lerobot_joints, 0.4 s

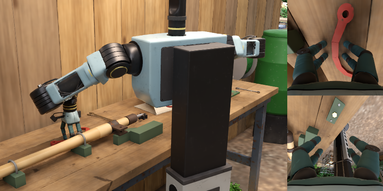R joints 63 78 -70 123 -78 89 -6, 330 -258 182, -26 22 -94, -64 -77 0, 68, tips 19 -42 131, 19 42 131, -19 42 131, -19 -42 131. L joints 40 50 -60 93 60 -81 -136, 460 270 16, -1 0 -100, 99 13 -1, 38, tips 19 27 131, 19 -27 131, -19 -27 131, -19 27 131. Torso joints 789. Base. Camera -994 736 681, 83 -48 -30, -50 -87 0
{"right_j1.pos": 63.2, "right_j2.pos": 77.9, "right_j3.pos": -70.5, "right_j4.pos": 123.0, "right_j5.pos": -78.5, "right_j6.pos": 89.4, "right_j7.pos": -6.3, "right_grip.pos": 61, "right_thumb_x.pos": 18.9, "right_thumb_y.pos": -41.7, "right_thumb_z.pos": 130.7, "right_index_x.pos": 18.6, "right_index_y.pos": 42.4, "right_index_z.pos": 130.6, "right_middle_x.pos": -18.6, "right_middle_y.pos": 42.1, "right_middle_z.pos": 131.0, "right_ring_x.pos": -18.6, "right_ring_y.pos": -42.3, "right_ring_z.pos": 131.2, "left_j1.pos": 40.4, "left_j2.pos": 50.1, "left_j3.pos": -60.0, "left_j4.pos": 93.2, "left_j5.pos": 59.7, "left_j6.pos": -81.4, "left_j7.pos": -135.5, "left_grip.pos": 34, "left_thumb_x.pos": 18.5, "left_thumb_y.pos": 27.4, "left_thumb_z.pos": 130.9, "left_index_x.pos": 18.6, "left_index_y.pos": -27.2, "left_index_z.pos": 131.2, "left_middle_x.pos": -18.6, "left_middle_y.pos": -27.1, "left_middle_z.pos": 131.2, "left_ring_x.pos": -18.6, "left_ring_y.pos": 26.7, "left_ring_z.pos": 130.9, "t1.pos": 789.1, "forward.pos": 0.0, "left.pos": 0.0, "turn_left.pos": 0.0}

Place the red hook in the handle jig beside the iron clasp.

{"right_j1.pos": 63.2, "right_j2.pos": 77.9, "right_j3.pos": -70.5, "right_j4.pos": 123.0, "right_j5.pos": -78.5, "right_j6.pos": 89.4, "right_j7.pos": -6.3, "right_grip.pos": 61, "right_thumb_x.pos": 18.4, "right_thumb_y.pos": -41.3, "right_thumb_z.pos": 130.4, "right_index_x.pos": 18.6, "right_index_y.pos": 42.7, "right_index_z.pos": 130.7, "right_middle_x.pos": -18.6, "right_middle_y.pos": 42.5, "right_middle_z.pos": 130.6, "right_ring_x.pos": -18.6, "right_ring_y.pos": -41.5, "right_ring_z.pos": 131.0, "left_j1.pos": 40.4, "left_j2.pos": 49.9, "left_j3.pos": -60.0, "left_j4.pos": 93.3, "left_j5.pos": 59.6, "left_j6.pos": -81.5, "left_j7.pos": -134.9, "left_grip.pos": 26, "left_thumb_x.pos": 18.5, "left_thumb_y.pos": 22.4, "left_thumb_z.pos": 130.9, "left_index_x.pos": 18.6, "left_index_y.pos": -22.2, "left_index_z.pos": 131.2, "left_middle_x.pos": -18.6, "left_middle_y.pos": -22.1, "left_middle_z.pos": 131.2, "left_ring_x.pos": -18.6, "left_ring_y.pos": 21.7, "left_ring_z.pos": 130.9, "t1.pos": 789.1, "forward.pos": -0.1, "left.pos": 0.1, "turn_left.pos": 0.0}
